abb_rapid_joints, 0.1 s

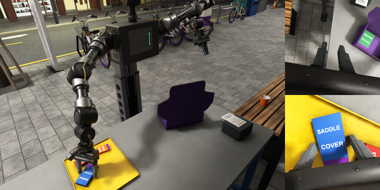R joints 77 53 -120 45 -45 7 -30, 538 -699 20, 15 -23 -96, -84 -54 0, 74. L joints 129 44 -113 135 -71 -4 -6, 491 270 356, 47 -4 -88, -8 -100 0, 25. Torso joints 776. Base. Camera 1166 -811 747, -69 53 -50, 63 77 -7
T_ROB_R: MoveAbsJ [76.8,53.3,-120.4,45.0,-45.0,7.4,-29.5], vmax, fine, tool0;
T_ROB_R: g_MoveTo 74.4;
T_ROB_L: MoveAbsJ [129.2,44.1,-112.9,134.8,-71.5,-4.4,-5.9], vmax, fine, tool0;
T_ROB_L: g_MoveTo 25.5;
Set_torso [776.3];
Set_base [0.0,0.0,0.0];

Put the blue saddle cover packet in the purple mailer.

T_ROB_R: MoveAbsJ [76.9,53.3,-120.4,45.0,-45.1,7.5,-29.6], vmax, fine, tool0;
T_ROB_R: g_MoveTo 53.4;
Set_base [0.1,0.0,0.0];
